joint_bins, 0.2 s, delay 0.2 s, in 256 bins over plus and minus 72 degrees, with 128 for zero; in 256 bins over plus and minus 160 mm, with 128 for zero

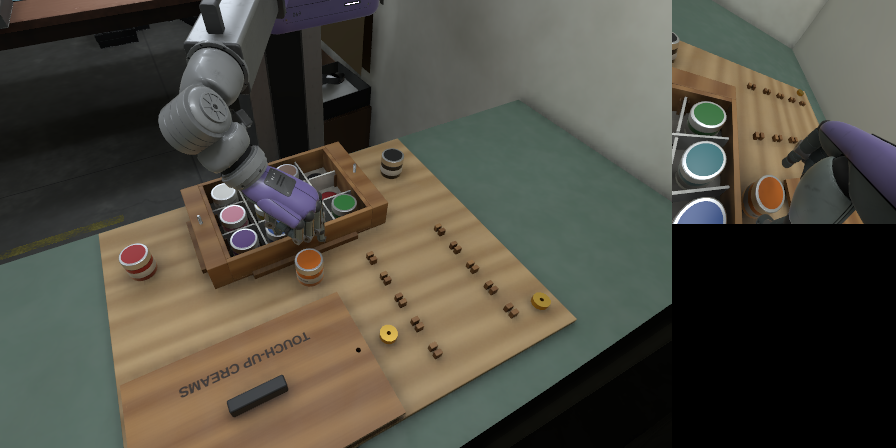R joints 33 83 204 37 -80 -90, 681 -270 913, 0 0 -100, 63 78 0, 33, tips 15 12 122, 16 83 123, 6 36 85, -8 31 78, -18 32 69. Torso joints 700. Base. Camera 1060 -397 1384, -59 30 -75, 45 89 0

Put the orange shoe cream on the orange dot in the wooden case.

128 127 130 128 129 127 89 128 128 128 128 128 128 128 128 128 128 128 128 128 128 128 128 128 128 128
